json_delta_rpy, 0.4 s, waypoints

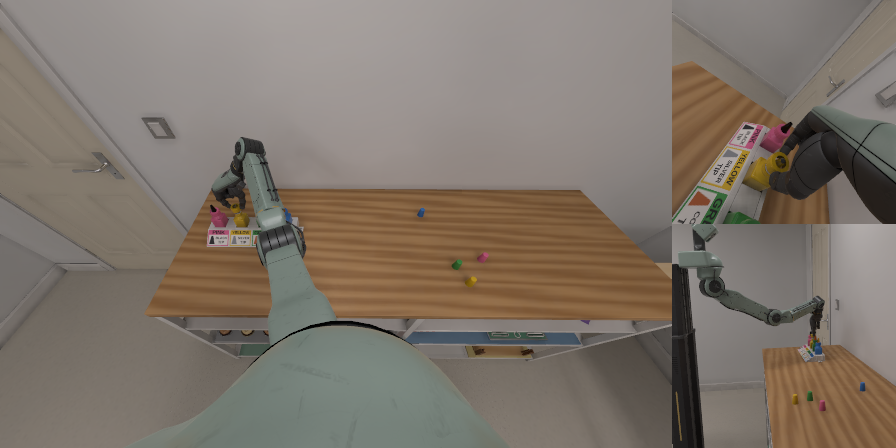R 678 442 142, 0 0 -100, 1 100 0, 18, tips 20 30 149, 20 81 150, 9 53 80, -13 50 71. Base. Head 5 50. Camera 107 6 758, 64 5 -77, 8 -100 0

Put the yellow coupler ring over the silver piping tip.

{"arm": {"position": {"x": -0.6, "y": -0.3, "z": -13.8}, "rotation": {"roll": 0.0, "pitch": -0.1, "yaw": 0.0}, "grip": 0.03, "thumb": {"thumb_x": 0.2, "thumb_y": 4.1, "thumb_z": -0.6}, "index": {"index_x": 1.2, "index_y": -4.3, "index_z": -0.2}, "middle": {"middle_x": 0.0, "middle_y": 0.1, "middle_z": 0.2}, "ring": {"ring_x": 0.0, "ring_y": 0.3, "ring_z": -0.3}}, "base": {"forward": 0.1, "left": 0.0, "turn_left": 0.0}, "head": {"pan": 0.1, "tilt": 0.0}}
